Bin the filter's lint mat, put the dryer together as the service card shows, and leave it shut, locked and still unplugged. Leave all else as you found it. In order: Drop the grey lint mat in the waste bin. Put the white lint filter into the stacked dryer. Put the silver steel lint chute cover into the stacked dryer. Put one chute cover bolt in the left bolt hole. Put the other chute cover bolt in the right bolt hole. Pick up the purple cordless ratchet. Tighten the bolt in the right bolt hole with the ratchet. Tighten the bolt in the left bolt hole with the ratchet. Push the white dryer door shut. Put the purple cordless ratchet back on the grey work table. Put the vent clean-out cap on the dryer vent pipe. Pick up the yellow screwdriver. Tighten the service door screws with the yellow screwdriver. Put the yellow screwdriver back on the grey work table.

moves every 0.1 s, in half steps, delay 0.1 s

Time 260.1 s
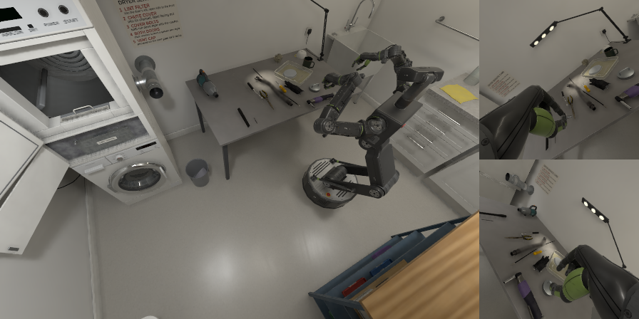C557 R718697582474595516420469551015t515526624i515569626m506544575r490540566l479539560e807698594 L652696520485595527545531416000t515464624i516443625m507456568r490458561l479460555e633695431

B525449582
B525450581
B524451578
B522452575
B521455572
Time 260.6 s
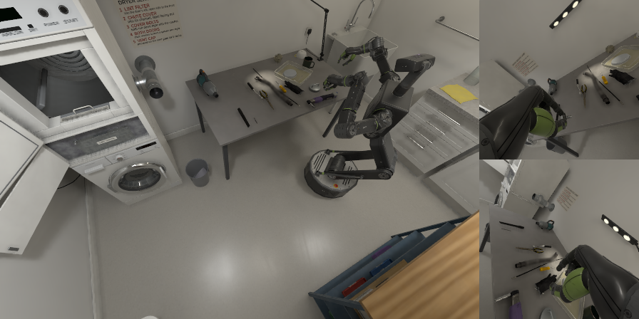C557 R696697594470595508408469525015t515526624i515569626m506544575r490540566l479539560e777698633 L651696516478595522568531433000t515464624i516443625m507456568r490458561l479460555e660695425

B520458567
B518461562
B516464556
B514468550
L503498495 B512472544
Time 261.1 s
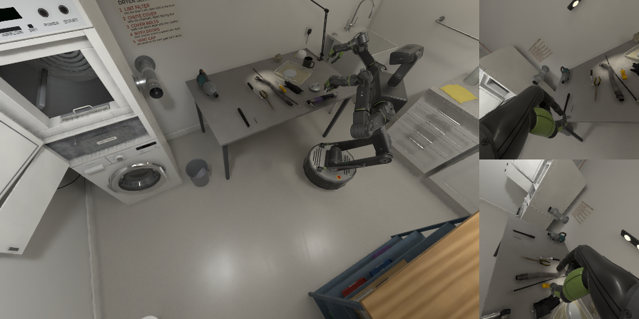C557 R678697599469595501405469503015t515526624i515569626m506544575r490540566l479539560e748698655 L652696513474595516581531450000t515464624i516443625m507456568r490458561l479460555e681695425

B510477537
Lt501495499 B508482529
B506487521
B504491514
hold
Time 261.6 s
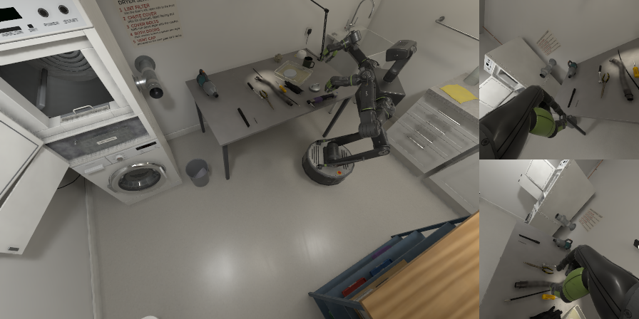C557 R669697600469595498405469494015t515526624i515569626m506544575r490540566l479539560e733697662 L652697511472595513586531459000t515464625i516443625m507456568r490458561l479460555e690695427

hold
hold
hold
hold
hold
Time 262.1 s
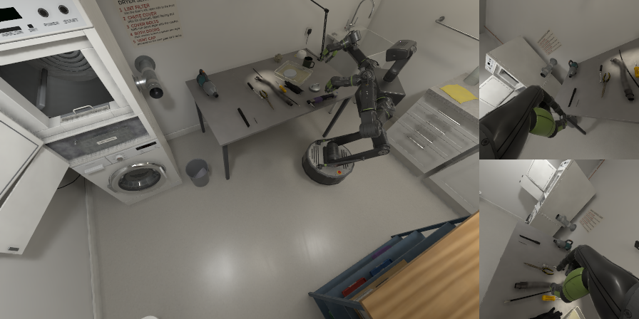C557 R669697599469595498405469493015t515526624i515569626m506544575r490540566l479539560e733698662 L653696511472595513586531459000t515464625i516443625m507456568r490458561l479460555e690695427

hold
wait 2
Ri500501500
Rt500492502i500510502m499500508r500500503l500499500
Rt500479502i500524501m498507529r499500521l502496511
Rt500468500i502531498m497534547r497523548l499507535
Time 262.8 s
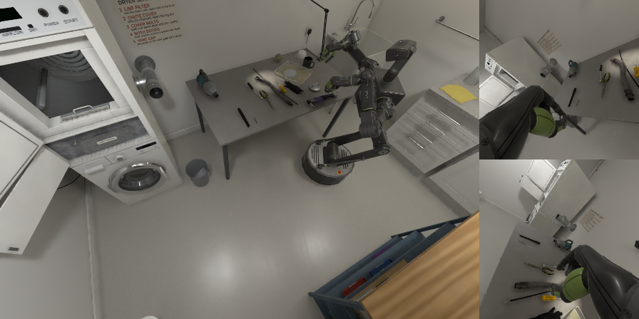C557 R669697600469595498405469493028t514519626i515580628m506543585r490539571l479538562e733698662 L652697511472595513586531459000t515464625i516443625m507456568r490458561l479460555e690695427

Rt501469497i506526496m497555541r497550552l495538547
Ri506516496m499550522r498560534l491564532
Rr500543510l494558509
Rm501515499r501523499l498530496
Rr500511498l500511495
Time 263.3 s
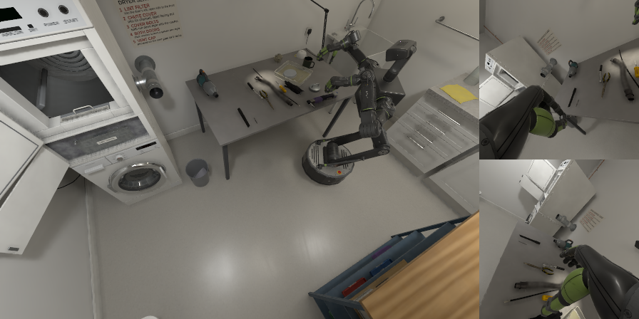C557 R669697600469595498405469493096t515488623i521607624m504600626r488600623l472600605e733698662 L652697511472595513586531459000t515464625i516443625m507456568r490458561l479460555e690695427

hold
R507506503502494500500t500510501i500484502m500488500r500490499l500493503
R516522507503482497500t500511501i500482501r500488500l500492504
R525536511503472497500t500515501i500485501m500487500r500488500l500492504
R530546514503466497500t500505500i500500501m500500501r500494500l500495502
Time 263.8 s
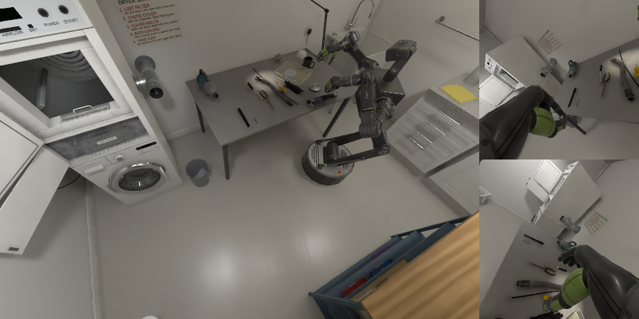C557 R672701601471596496406471481077t515499624i521590625m504593625r488594622l472596607e739702665 L652697511472595513586531459000t515464625i516443625m507456568r490458561l479460555e690695427

R530550516505464495500t500511501i500497501m500497500r500496500
R530550516507464494500t500503500i500497500m500499500
R530548514505464495500t500510500i500492499m500495499
R529550512505462495500t500514500i500492500m500495500
R530550514505462495500t500497500i500503500m500499500l501498501
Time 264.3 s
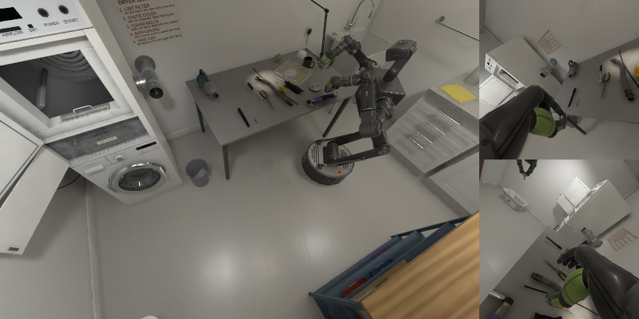C557 R680715605477597493417477449060t515512625i521584625m504589625r488590622l472592608e756709670 L652696511472595513586531459000t515464625i516443625m507456568r490458561l479460555e690695427

R530550514505462497500
R530550514505462497500l500499500
R530550514507462494500l500501500
R530550514507464494500
R530550514507464494500
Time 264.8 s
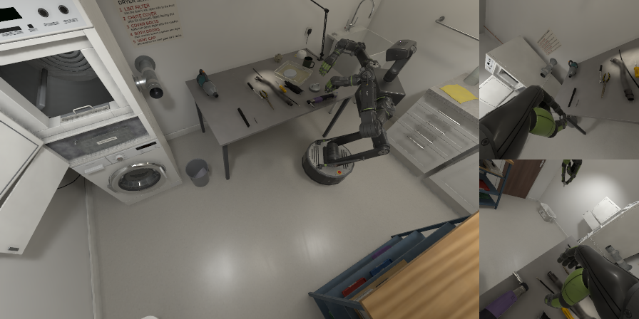C557 R688729609484598491439483423070t515505625i521589626m504589625r488590622l473590609e768711670 L653696511472595513586531459000t515464625i516443625m507456568r490458561l479460555e690695427

R530550514507462494500
R529550512505462495500
R529550512505462497500
R530550514507462496500
R530550514507462494500
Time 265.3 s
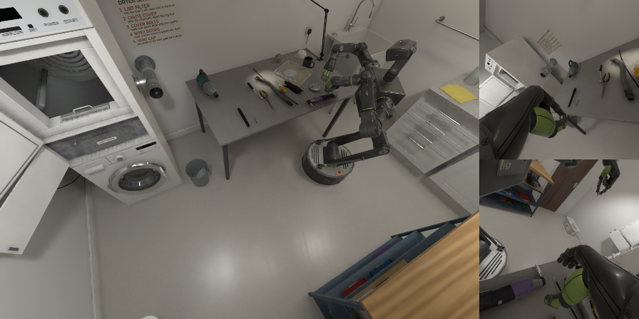C557 R696744613490599493469490405070t515504625i521589626m504589625r488590622l473590609e771712670 L653696511472595513586531459000t515464625i516443625m507456568r490458561l479460555e690695427

R529550512507462494500
R529550512507464496500
R529548512505464497500
R529550512505462495500
R529550512507462494500
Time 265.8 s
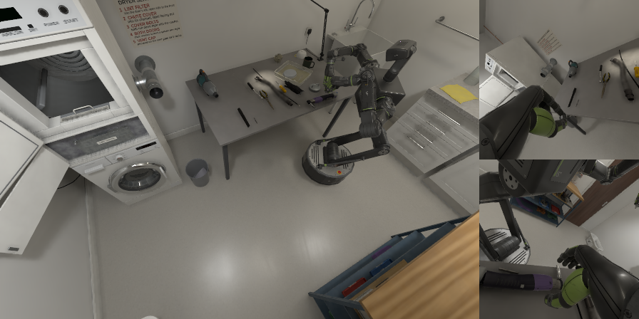C557 R704758617496600496504496400070t515504625i521589626m504589625r488590622l473590609e769715670 L653696511472595513586531459000t515464625i516443625m507456568r490458561l479460555e690695427

R529546512507464494500
R527542511505468497500
R520532508505476497500
hold
R502502500
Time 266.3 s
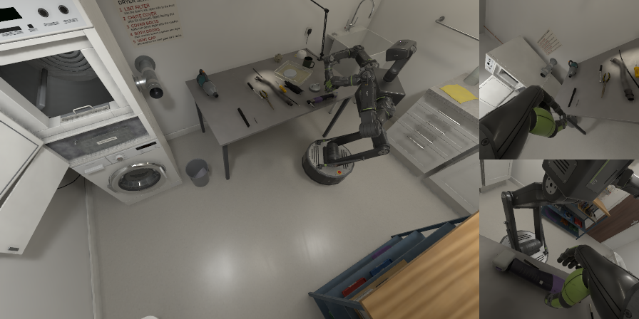C557 R709768619500600500528500404070t515504625i521589626m504589625r488590622l473590609e766717670 L653696511472595513586531459000t515464625i516443625m507456568r490458561l479460555e690695427

R500498498500500500500
hold
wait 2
R502498500
R504500499
R513522495500498500500
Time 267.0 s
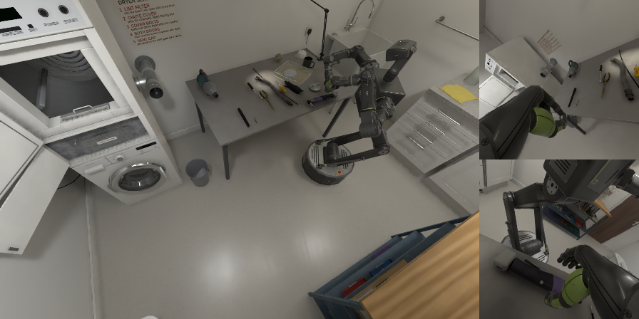C557 R709768619500600500528500404070t515504625i521589626m504589625r488590622l473590609e766717670 L653696511472595513586531459000t515464625i516443625m507456568r490458561l479460555e690695427

R527546490500496500500
R532560487500494502500
R532564489500494502500
R525560493
R515554495500498500500
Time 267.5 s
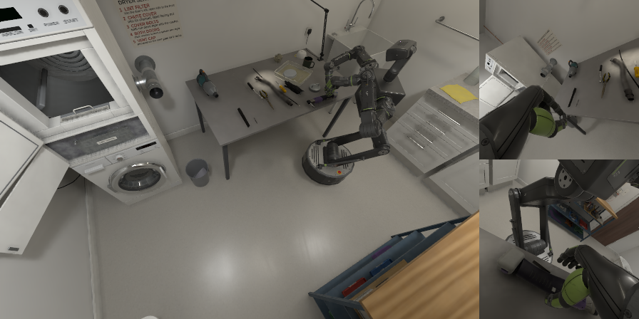C557 R716784617500600501532501405070t515504625i521589626m504589625r488590622l473590609e769718670 L653696511472595513586531459000t515464625i516443625m507456568r490458561l479460555e690695427

R507546496
R503542497
R502540498e488506501
R500538498
R500522500
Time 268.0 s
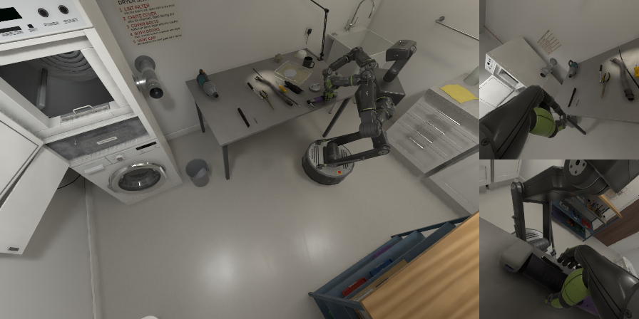C557 R717796617500600500532500405070t515504625i521589626m504589625r488590622l473590609e766721670 L653696511472595513586531459000t515464625i516443625m507456568r490458561l479460555e690695427

hold
hold
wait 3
R502498498
Lt502495499
hold
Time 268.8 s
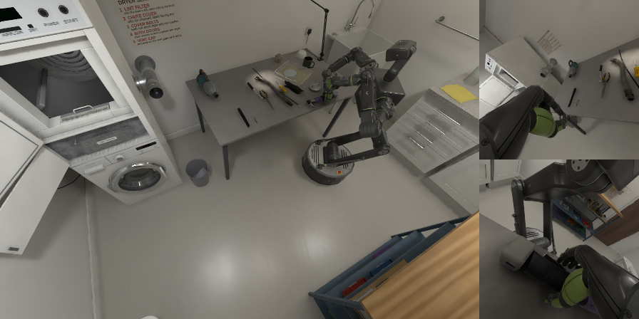C557 R717797617500600500532500405070t515504625i521589626m504590625r488590622l473590609e766721670 L653696511472595513586531459000t515464625i516443625m507456568r490458561l479460555e690695427

hold
hold
R500502498
R500506498
R502506500
